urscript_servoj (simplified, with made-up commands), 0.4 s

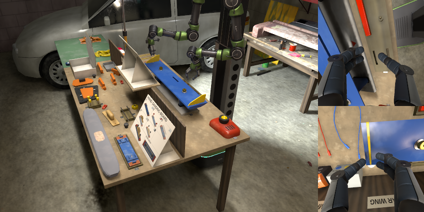R joints 18 -1 105 -35 -91 -116, 431 -399 204, -3 5 -100, -3 100 5, 23, tips 0 -21 145, 12 19 147, -12 19 146. L joints -43 -19 108 13 -110 22, 259 31 115, 23 -18 -96, -90 34 -28, 32, tips 0 25 145, 12 -24 147, -12 -24 146. Torso joints 837. Base. Camera 1311 1787 1154, -33 -77 -54, -91 40 -1
right: servoj([0.3222, -0.0142, 1.8399, -0.6131, -1.5884, -2.0201])
right: rq_move(209)
right: set_thumb([0.000, -0.021, 0.145])
right: set_index([0.012, 0.019, 0.147])
right: set_middle([-0.012, 0.019, 0.146])
left: servoj([-0.7464, -0.3264, 1.8871, 0.2199, -1.9180, 0.3790])
left: rq_move(189)
left: set_thumb([0.000, 0.025, 0.145])
left: set_index([0.012, -0.024, 0.147])
left: set_middle([-0.012, -0.024, 0.146])
set_torso([0.837])
set_base([0.000, 0.000, 0.0000])

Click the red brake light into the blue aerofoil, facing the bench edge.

right: rq_move(208)
right: set_thumb([0.000, -0.020, 0.145])
left: servoj([-0.9584, -0.0938, 1.5615, 0.4972, -1.8249, 0.8999])
left: set_thumb([0.000, 0.026, 0.145])
left: set_index([0.012, -0.025, 0.146])
set_base([0.000, 0.000, -0.0002])
